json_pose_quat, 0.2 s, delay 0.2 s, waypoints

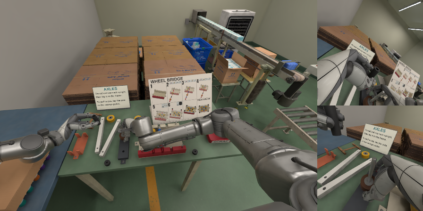R 570 106 51, -5 42 -91, 99 11 0, 38, tips 12 13 134, 16 88 135, 6 47 80, -11 44 71. L 573 212 193, 19 -94 -30, -98 -20 0, 12, tips 16 -36 134, 26 -63 136, 7 -65 135, -11 -47 60. Base. Camera 137 -13 664, 71 -13 -69, -18 -98 0
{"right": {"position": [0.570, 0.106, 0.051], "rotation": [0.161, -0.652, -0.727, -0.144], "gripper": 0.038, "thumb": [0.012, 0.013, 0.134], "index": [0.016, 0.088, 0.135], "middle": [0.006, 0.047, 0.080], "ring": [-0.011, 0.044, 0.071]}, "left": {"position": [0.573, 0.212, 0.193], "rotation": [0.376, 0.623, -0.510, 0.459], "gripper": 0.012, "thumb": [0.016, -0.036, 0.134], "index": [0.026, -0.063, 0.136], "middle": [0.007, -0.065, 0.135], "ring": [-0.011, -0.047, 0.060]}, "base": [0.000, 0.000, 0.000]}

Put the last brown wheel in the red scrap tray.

{"right": {"position": [0.570, 0.107, 0.051], "rotation": [0.158, -0.653, -0.727, -0.142], "thumb": [0.012, 0.014, 0.134], "index": [0.016, 0.087, 0.135], "middle": [0.007, 0.047, 0.080]}, "left": {"position": [0.573, 0.211, 0.193], "rotation": [0.377, 0.622, -0.511, 0.459], "gripper": 0.001, "thumb": [0.012, -0.053, 0.128], "index": [0.024, -0.055, 0.132], "middle": [0.006, -0.057, 0.131]}, "base": [0.000, 0.000, 0.001]}
